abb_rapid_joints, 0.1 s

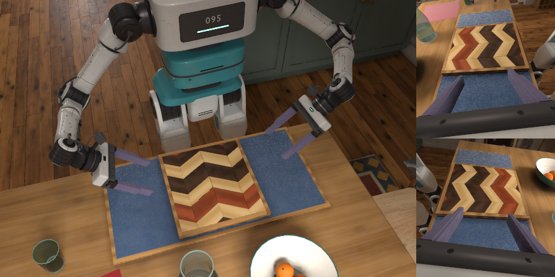R joints -2 42 17 99 -86 98 -76, 383 -305 132, 13 76 -64, 99 -17 1, 100. L joints 24 53 -34 108 -80 67 -61, 404 128 136, 2 -77 -64, -100 -2 0, 100. Torso joints 380. Base. Camera 1094 -352 1105, -62 22 -76, 34 94 -1
T_ROB_R: MoveAbsJ [-2.3,42.3,17.2,99.2,-86.1,97.6,-75.9], vmax, fine, tool0;
T_ROB_R: g_MoveTo 100.2;
T_ROB_L: MoveAbsJ [24.1,53.5,-34.4,108.0,-80.5,67.1,-60.6], vmax, fine, tool0;
T_ROB_L: g_MoveTo 100.2;
Set_torso [379.6];
Set_base [0.0,0.0,0.0];

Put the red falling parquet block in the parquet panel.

T_ROB_R: MoveAbsJ [-5.6,46.7,19.1,97.3,-81.9,97.2,-79.0], vmax, fine, tool0;
